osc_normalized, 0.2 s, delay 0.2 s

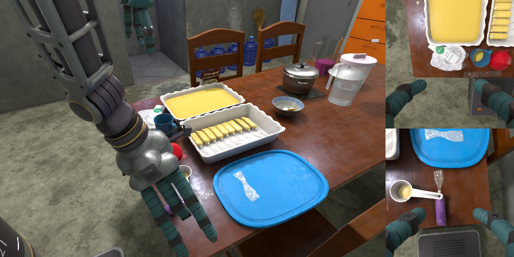R 566 -1 120, 35 -7 -94, -7 -100 5, 99, tips 0 -65 232, 37 163 208, 0 62 234, -37 164 207. L 669 565 377, 0 0 -100, 0 -100 0, 100, tips 0 66 232, 37 -161 210, 0 -62 234, -37 -161 210. Camera 462 -353 619, 33 73 -60, 90 -43 -3

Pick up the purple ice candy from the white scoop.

[-0.036, 0.042, -0.078, 0.006, -0.001, 0.004, 0.01, 0.000, 0.000, 0.000, 0.000, 0.000, 0.000, 0.000, 0.000, 0.000, 0.000, 0.000, 0.000, 0.001, -0.001, 0.000, 0.000, 0.000, 0.000, 0.01, 0.000, 0.000, 0.000, 0.000, 0.000, 0.000, 0.000, 0.000, 0.000, 0.000, 0.000, 0.000]
